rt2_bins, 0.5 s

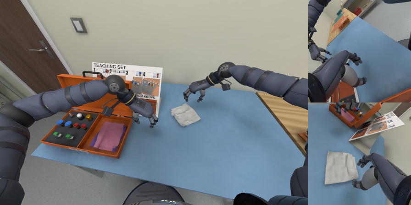R 564 -261 98, 0 -1 -100, 22 97 -1, 52, tips 15 13 124, 24 80 126, 6 80 125, -10 40 66, -22 39 59. L 401 26 114, 0 1 -100, 25 97 1, 48, tips 15 -15 124, 24 -78 125, 6 -79 125, -10 -41 66, -21 -39 59. Base. Head -3 46. Camera 131 -4 533, 70 -4 -72, -5 -100 0

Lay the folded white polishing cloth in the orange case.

0 136 135 123 128 128 166 119 128 128 128 128 127 128 128 127 128 128 128 128 128 128 128 141 52 120 128 128 164 124 128 128 128 128 128 128 128 128 128 128 128 128 128 128 128 128 128 128 128 128
